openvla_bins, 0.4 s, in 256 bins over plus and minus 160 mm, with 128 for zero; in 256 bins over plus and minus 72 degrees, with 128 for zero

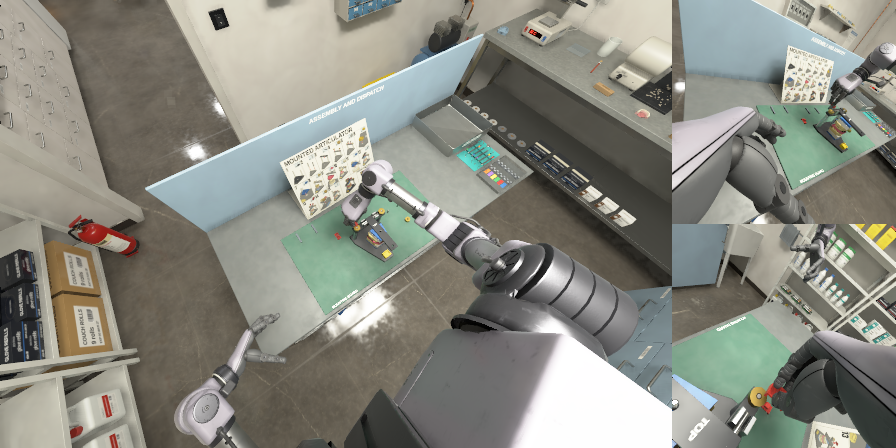R 71 -9 859, -1 40 91, -73 63 -28, 4, tips 15 37 124, 21 56 125, 5 57 126, -12 43 56, -28 40 51. L -165 325 641, 82 8 57, 32 76 -57, 96, tips 15 12 123, 26 -105 124, 5 -106 125, -16 -106 122, -40 -102 103. Base. Head -48 66. Camera 962, 0 -41 -91

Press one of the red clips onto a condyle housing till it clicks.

156 122 131 128 127 125 0 127 120 133 128 132 130 128 131 130 128 128 128 128 128 128 128 128 128 128 128 128 255 128 128 128 128 128 128 128 128 128 128 128 128 128 128 128 128 128 128 128 128
